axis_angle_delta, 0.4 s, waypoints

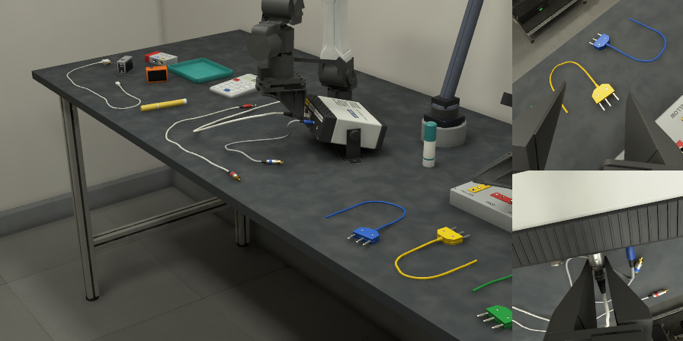R 291 -161 885, 5 3 -100, 36 93 5, 17. L 292 361 916, 74 -42 -53, -65 -64 -40, 75. Camera 1372 1274 1544, -51 -76 -40, -82 57 -3

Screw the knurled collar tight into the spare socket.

right position: 0.1 0.0 -0.1; rotation: -0.89 0.35 -0.29 7.2; gripper: 0.7
left position: 0.0 0.0 0.0
